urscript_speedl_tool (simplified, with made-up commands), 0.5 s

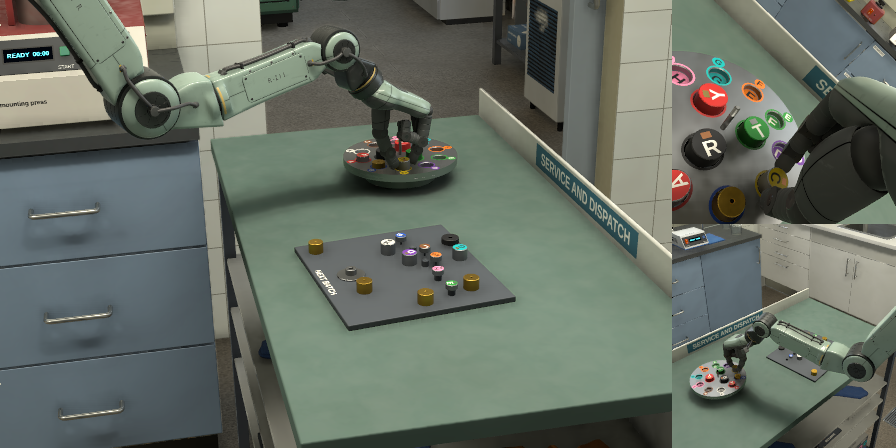R 101 691 1905, 5 100 2, 92 -6 38, 8, tips 21 38 149, 21 75 150, 8 55 76, -13 51 67. Base. Camera 1640, -1 39 92, 100 3 0

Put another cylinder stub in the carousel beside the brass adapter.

speedl(in_tool([0.000, 0.000, 0.000, 0.00, 0.00, 0.00]), a=5)
rq_move(255)
set_thumb([-0.003, -0.006, 0.002])
set_index([-0.002, 0.004, 0.003])
set_middle([0.000, 0.000, 0.000])
set_ring([0.000, 0.000, 0.000])
set_base([0.000, 0.000, 0.000])
